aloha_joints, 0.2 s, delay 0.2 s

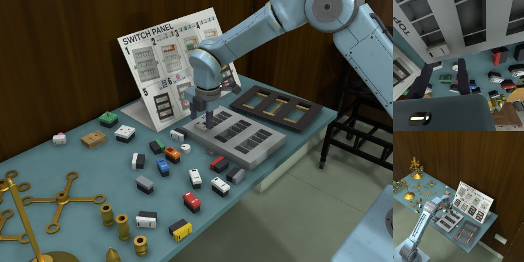R joints -2 44 12 86 -27 60 -85, 634 88 896, 0 0 -100, -100 7 0, 53. Torso joints 484. Camera 52 750 1475, 57 -60 -57, -73 -69 0
[-0.029, 0.764, 0.204, 1.505, -0.464, 1.042, -1.482, 0.73, 0.484]

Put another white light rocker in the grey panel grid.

[-0.270, 0.639, 0.134, 1.698, -0.366, 0.957, -0.968, 0.73, 0.484]
